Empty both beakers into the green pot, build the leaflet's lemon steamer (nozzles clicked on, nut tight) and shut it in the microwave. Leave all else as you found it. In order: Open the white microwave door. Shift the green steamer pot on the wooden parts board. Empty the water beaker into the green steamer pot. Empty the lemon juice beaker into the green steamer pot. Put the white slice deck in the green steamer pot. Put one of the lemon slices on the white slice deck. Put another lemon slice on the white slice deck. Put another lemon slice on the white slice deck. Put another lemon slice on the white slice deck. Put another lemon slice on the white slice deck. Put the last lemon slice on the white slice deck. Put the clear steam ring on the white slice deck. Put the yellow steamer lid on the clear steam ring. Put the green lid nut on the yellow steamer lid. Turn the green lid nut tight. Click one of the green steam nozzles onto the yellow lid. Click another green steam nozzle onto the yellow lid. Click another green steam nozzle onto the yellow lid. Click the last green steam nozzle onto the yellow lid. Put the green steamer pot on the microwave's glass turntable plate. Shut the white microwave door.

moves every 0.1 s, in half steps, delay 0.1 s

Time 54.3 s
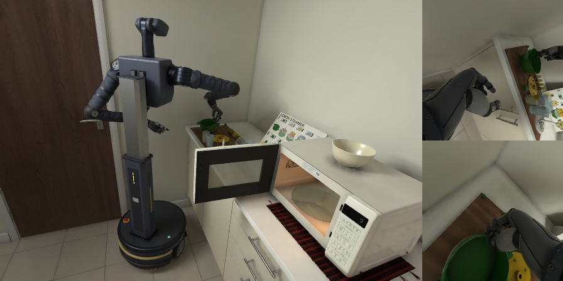C525 R518657678485599495592516535000t514541624i527549624m507553625r489542556l478542551e541577607 L427666639591518464478447418010t515470624i515436625m506456574r490460566l478461559e322621582

R479502457498550501500e494512506
R481500460498546501500t507537479i492487493e496508505
R486502469498534501500e496508505
R490502481500522500500
R495500491500510500500
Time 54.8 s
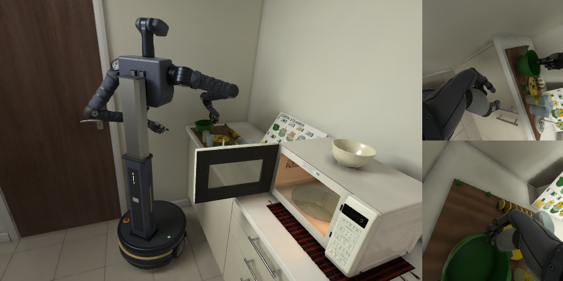C525 R514658669484599500599516498000t514540624i527549624m507553625r490543556l478542551e540580608 L427666639591518464478447418010t515470624i515436625m506456574r490460566l478461559e322621582

hold
R498498501498500501500t508537479i492486493
hold
hold
R502502499499504503500
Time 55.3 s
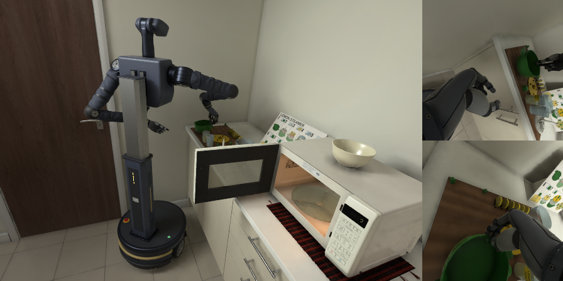C525 R513658668484599501598516493000t514541624i525551625m507553625r490543556l478542551e540580608 L427666639591518464478447418010t515470624i515436625m506456574r490460566l478461559e322621582

R502504499498508505500t509537479i494483491m498484491
R500508500498512510500
R500512500498516513500
R500516500498518513500
R500516500498518513500
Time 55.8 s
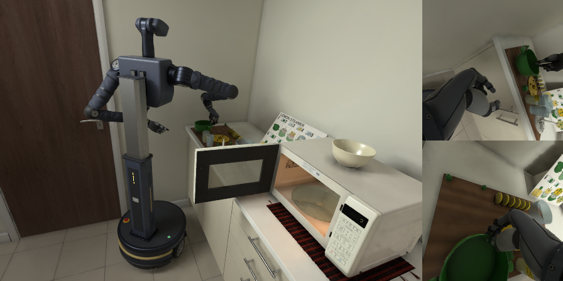C525 R513660668477597501596523483000t514541624i524551625m506553625r490543556l478542551e540582607 L427666639591518464478447418010t515470624i515436625m506456574r490460566l478461559e322621582

R500514500497514511500
R502514499498508508500
R500514500500504504500
R500512500
R500508500
